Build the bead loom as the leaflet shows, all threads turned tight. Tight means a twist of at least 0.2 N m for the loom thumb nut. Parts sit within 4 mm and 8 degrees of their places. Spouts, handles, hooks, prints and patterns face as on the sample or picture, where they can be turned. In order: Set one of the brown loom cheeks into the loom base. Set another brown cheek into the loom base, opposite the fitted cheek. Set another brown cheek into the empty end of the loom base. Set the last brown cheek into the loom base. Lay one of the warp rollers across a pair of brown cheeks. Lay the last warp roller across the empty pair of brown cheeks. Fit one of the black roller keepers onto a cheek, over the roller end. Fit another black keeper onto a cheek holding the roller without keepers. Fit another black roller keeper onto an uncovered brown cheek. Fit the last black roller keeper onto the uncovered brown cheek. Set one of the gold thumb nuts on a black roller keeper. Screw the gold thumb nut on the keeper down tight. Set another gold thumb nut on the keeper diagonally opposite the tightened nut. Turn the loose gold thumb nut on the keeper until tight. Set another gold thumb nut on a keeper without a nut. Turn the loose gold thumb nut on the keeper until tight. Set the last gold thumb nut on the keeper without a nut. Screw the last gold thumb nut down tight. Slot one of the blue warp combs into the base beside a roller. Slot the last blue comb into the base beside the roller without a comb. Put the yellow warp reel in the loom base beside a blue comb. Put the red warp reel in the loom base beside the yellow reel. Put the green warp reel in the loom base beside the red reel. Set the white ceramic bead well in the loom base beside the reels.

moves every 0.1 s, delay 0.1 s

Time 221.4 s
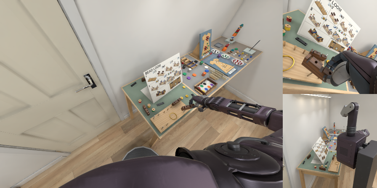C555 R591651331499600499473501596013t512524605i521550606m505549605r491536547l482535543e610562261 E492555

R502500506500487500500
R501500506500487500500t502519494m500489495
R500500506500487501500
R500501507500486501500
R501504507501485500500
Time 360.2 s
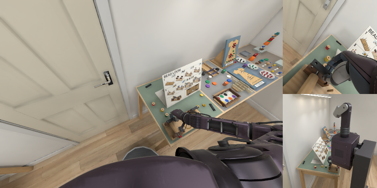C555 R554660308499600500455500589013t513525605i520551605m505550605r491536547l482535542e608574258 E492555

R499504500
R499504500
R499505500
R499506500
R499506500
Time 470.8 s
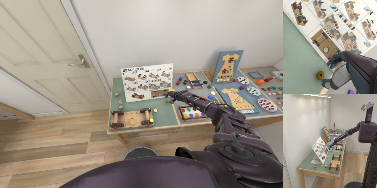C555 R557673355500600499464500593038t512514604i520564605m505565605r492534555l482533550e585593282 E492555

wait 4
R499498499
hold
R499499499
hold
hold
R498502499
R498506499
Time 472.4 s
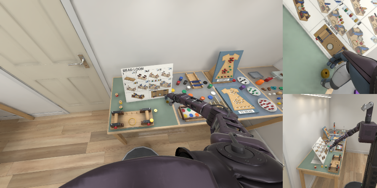C555 R557681355500600499464501593038t512514604i520564605m505565605r492534555l482533550e581596283 E492555

R499505500
hold
hold
hold
Rt500505500i500496500m500496500
hold
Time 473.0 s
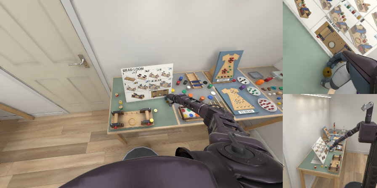C555 R557682355500600499464500593036t512515604i520564605m505564605r492534555l482533550e579597284 E492555

Ri500496500m500496500
Rt500504500i500496500m500496500
Rm500496500
Rt500503500i500497500m500496500
Rt500504500i500496500m500496500
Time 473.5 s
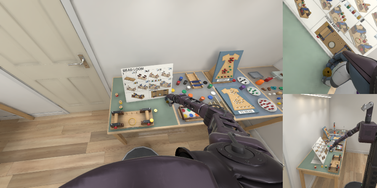C555 R557682355500600499464500593024t513520604i520558605m505557605r492534555l482533550e579597284 E492555

Rt500504500m500496500
Rt500501500i500496500m500496500
Rt500503499i499500500m500499500
Rt501508498i499499499m500499499r500500499l500500499
Rt501513497i499497499m500497498r500500497l500500498
Ri499495499m500496498
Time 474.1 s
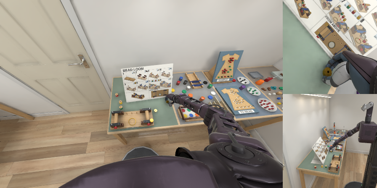C555 R557682355500600499464500593020t513523604i520556605m505555605r492534555l482533549e579597284 E492555

Ri499494499m500494498l500500498
Rr500500498l501500498
Rr500500498
Rr500500498l500500498
hold
R499496499r500500498l500500498
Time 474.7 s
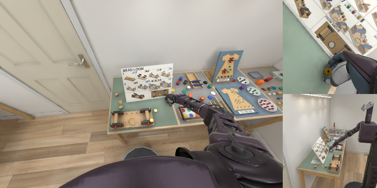C555 R557682355500600499464500593019t513524604i520556605m505555605r492534550l482533545e579597284 E492555

R499491499
R499483499
R499476499t500510497r499501498l500501499
R497471498501498500500
R495470496501496500500
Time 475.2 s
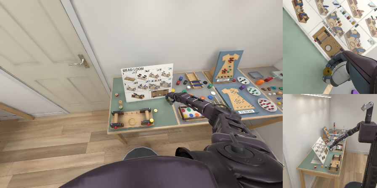C555 R557673355500600500464500593019t513523604i520556605m505555605r491535548l482534544e585593282 E492555

R491472494500490500500
R486477492500484500500
R481481489500478500500
R477485487500475500500
R475486486500472500500
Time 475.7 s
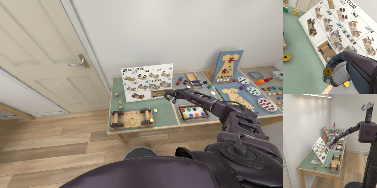C555 R550663351500600500438500579019t512523604i520556605m505555605r491535547l482534543e591586282 E492555

R475486486500472500500
R477487487500474500500
R480489489500477500500
R485492492500483500500
R490494495500489500500
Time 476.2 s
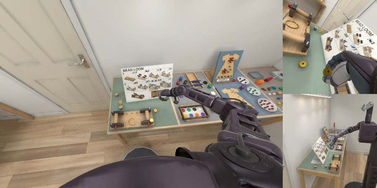C555 R540657346500600501412500547019t512523604i520556605m505555605r491535547l482534543e590585284 E492555

R495497497
R498499498499498500500
hold
hold
B500501501
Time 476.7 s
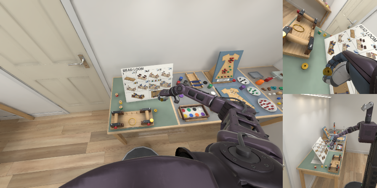C555 R539657345500600500410500543019t512523604i520556605m505555605r491535547l482534543e589585284 E492555

B500507509
B500519525
B499532542
B498542555
B497547562
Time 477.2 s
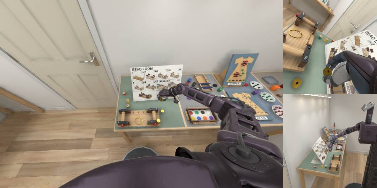C555 R537657345500600500410500543019t512523604i520556605m505555605r491535547l482534543e588585284 E492555

B497549565
B497547563
B497541555
B498531542
B500519526
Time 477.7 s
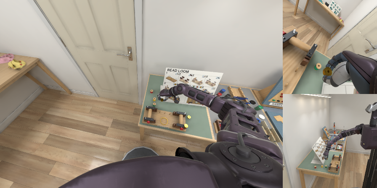C555 R540656345501600500410501543019t512523604i520556605m505555605r491535547l482534543e591585284 E492555

hold
hold
hold
hold
hold
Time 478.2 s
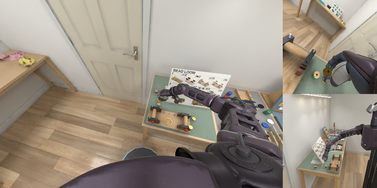C555 R538657345500600500410500543019t512523604i520556605m505555605r491535547l482534543e588585284 E492555

R495499498500497500500
R495499497500492500500
R493500495500485500500
R489499494500479500500
R485499492500474500500
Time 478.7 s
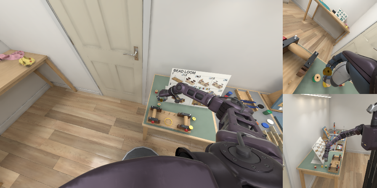C555 R536657343500600500403500526019t512523604i520556605m505555605r491535547l482534543e586586286 E492555

R483499491500472499500
R482500490500470499500
R482499491500470500500
R483499491500470500500
R483499491500470500500
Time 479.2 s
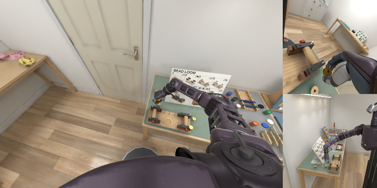C555 R528656339500600500403500475019t512523604i520556605m505555605r491535547l482534543e577589293 E492555

R483500490500470500500e477497517
R483500490500471500500e478492519
R485501492500474499500e478490519
R487503493500478499500e480491516
R491503495500485500500e485494511
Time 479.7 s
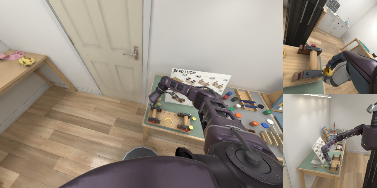C555 R521657335501600500425501434019t512523604i520556605m505555605r491535547l482534543e566586302 E492555

R495503496500491500500e490497506
R498502498e495499503
hold
R499500499500500500500
R499499499
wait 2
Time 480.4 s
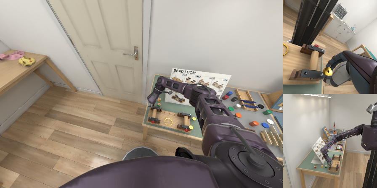C555 R520659334501600500431500428019t512523604i520556605m505555605r491535547l482534543e564585303 E492555

hold
R500500499
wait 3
R500499499
R501499499
R501500499e501496502
R501502499e499496503
R500503499
R499503499
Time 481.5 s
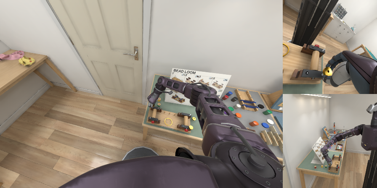C555 R521659334501600500431501428019t512523604i520556605m505555605r491535547l482534543e563584304 E492555

R499503499
R499504499
R499505499
R499505499
R500504499
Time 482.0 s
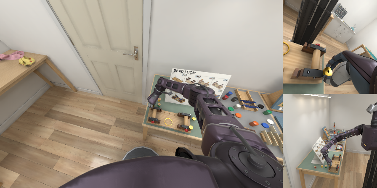C555 R520662334501600500431500428019t512523604i520556605m505555605r491535547l482534543e562585304 E492555

R500503499
R499502499
R499502499
hold
hold
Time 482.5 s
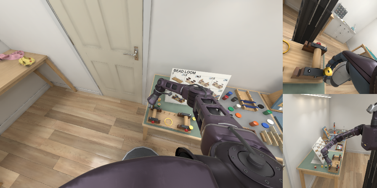C555 R520663334500600500431500428019t512523604i520555605m505555605r491535547l482534543e561586304 E492555

R500500499500504500500t501512497i500493498m499493498r500501500l500501500
R500500499500509500500t502521493i499489496m499489495
R500500499500518500500t503525490i498487495m499487494
R500500499501528500500t504526491i498487496
R500500499501540499500t505526490m500487495r500501499e535496484
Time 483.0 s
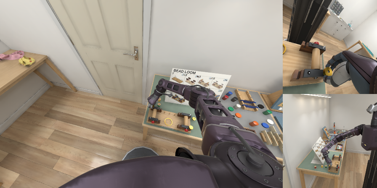C555 R521663334501600500419500441017t511524604i520554604m504554604r491536548l482535543e567586301 E492555

R500500499500549500500i498487496l500500499
R500500499500551500500t504524491i498488496
R500500500500550500500t503520493i498489497m501489496e529488486
R500500500501544500500t503518494i498490497m501490496
R500500499500536500500t503516495i498491497m500491497
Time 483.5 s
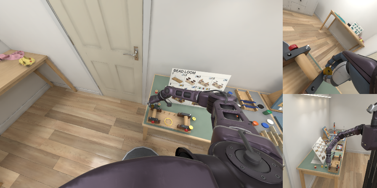C555 R521663335502600499402502518017t512525604i521555605m504555605r491536547l481535542e582582294 E492555

R499500498500531501500t502515495i498491497e510502490
R498500498500530501500t502514496m500491497e510521477
R499500498500535500500i498493498m501492497
R499500499500542499500t503516495i498493498
R500500500501548499500t504517495i498492498m500491497
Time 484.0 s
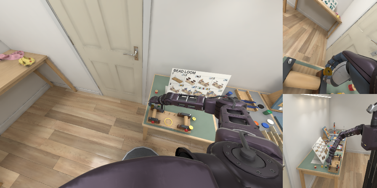C555 R520663334500600498427501569018t511524604i520555605m505555605r491536547l481535542e586590284 E492555

R500500500501553500500m499491496
R500500500501555500500i499491497
R499500500500555499500
R500500500500542499500
R500500499500522499500e484511499
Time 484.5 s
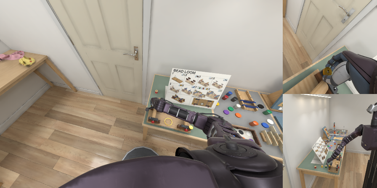C555 R520663335499600499507501600018t513523604i521554605m504554604r491536547l481535542e574607275 E492555

R500500499500507499500
hold
Rt502519494m501492497
R499500500500499500500t501513496i498494498m501495498
R499499500501494499500t500504499i499498499m500498499
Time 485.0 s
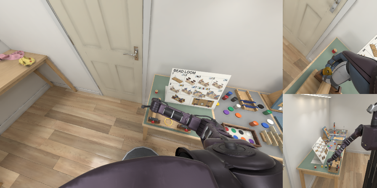C555 R521663334499600499519501598018t513523605i521554605m505554604r491536547l481535542e573608275 E492555

R499498500501484499500t500499500i500501500m499501500
R499499500500467500500t500497500i501503500m499503500
R499499499500451500500t499496500i501505500m499505500
R499499498500442500500m500504500e530461518
R499499498499442500500t499497500i500502500r500500501l500500501
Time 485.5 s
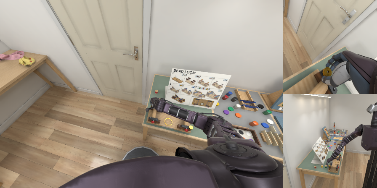C555 R520663334501600500468501595026t513519605i521559605m504558604r491536547l481535542e584598279 E492555

R500499500499453501500i499501501m501502501r500499504l500499503
R499499501500463501500t500499500r500499503l500499502
R499499500500469501500r500498505l501498504
R500499500500470501500i499500500m501501500r500500503l500500503
R501499501500471500500r500501503l501499504
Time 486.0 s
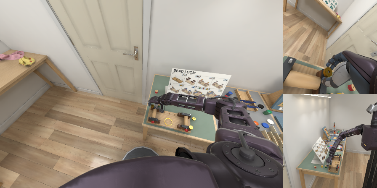C555 R520663334501600500413501549030t513517605i521561606m504560605r492535551l482533546e585582292 E492555

R500499501500471500500r500500502
R498499499500470500500l501499502
R498499498500466500500
R498499498500456500500r500499501
R498499499500446500500
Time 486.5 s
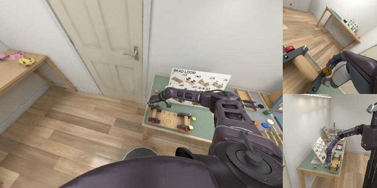C555 R521663335501600500400501497031t513517605i520561606m505561605r492535554l482532550e577584296 E492555

R498499499500441501500e454505524
R498499499500448500500r500500501
R499499500500468500500
hold
hold
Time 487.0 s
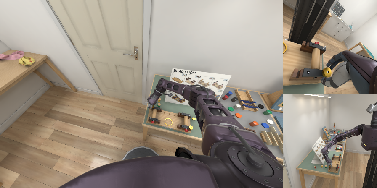C555 R521663334499600500430500428031t513517605i520561606m505561605r492534555l482532550e562586303 E492555

hold
R499500499500501499500t500503500i500497500m500498500
R498500499500503499500t500506500i500494500m500495500
R499499499500507500500i500494500m500495500
R500499499500512500500t500505500i500495500m500495500
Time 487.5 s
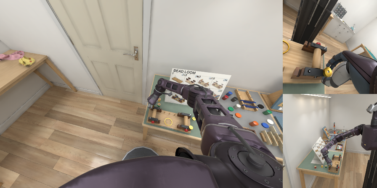C555 R520663334500600500429500430024t513521605i520557606m505558605r492534556l482532550e562586303 E492555

R500499499500521500500t500505499i500497499m500498499
R500500499500531500500t501513496i499493497m500495497r500500498l500501499e528497488
R500500499501541500500t503521492i498489496m499491495l501500498
R500499499501548500500t504523491i498487496m499489496r500500497
R499499499500548500500t504526489i497484495m499487495l501500498
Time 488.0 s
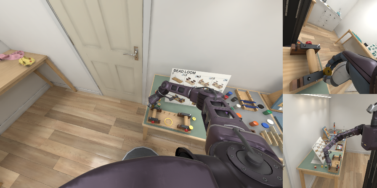C555 R521663334501600500404501472018t512525604i520556605m505556604r492534554l482533548e576585296 E492555

R499499499500544500500t504527488i497483494m500486494r500500498l500500498e523485492
R499499500500539500500t504526489m500487494r500500498l500500498
R499499499500533500500t503524490i498484495m501488495r500500498l500500498e511485500
R499499499500529501500t502523491i498485495m500490496r500500498e510501491
R498499499500528501500t502521492i498486496m500491497r500500498l500501498e510518479
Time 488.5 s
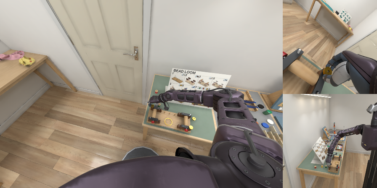C555 R521663334501600500408501539017t513525604i520555605m505555604r492534551l482533545e584579293 E492555

R498499499500532500500t502519493i498488496m500492497r500500498
R499499499500540499500t502518494i498489497r500501498
R499499500501547499500t502515495i499490497m501493497l500501499
R500499500501552500500i499491497
R500499500501554500500t503515495r499501499
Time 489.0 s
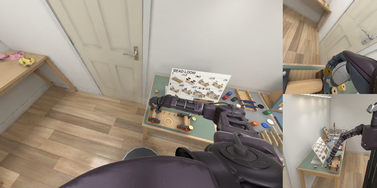C555 R520663334501600499450501587018t512524604i520555605m505555605r492535548l482534543e584596279 E492555

R500499500501555500500l500501499e471534488
R500499500500546499500t503518494i498489497m499492497
R500499500500528499500t503521492i498488496m499491496r500501499
Rt503522492
Rt503523492i497486496m500489497
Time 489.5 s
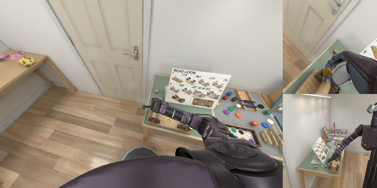C555 R521663334500600500518500598018t513524604i521555605m505555604r491536547l482535542e574607276 E492555

hold
Rt503520493i498488496m500491497
R499499499500495500500t501509498i499495498m500497498
R499500499500488500500t499500500i500501500m500501499
R499500499500472500500t499498500i500503500m500503500
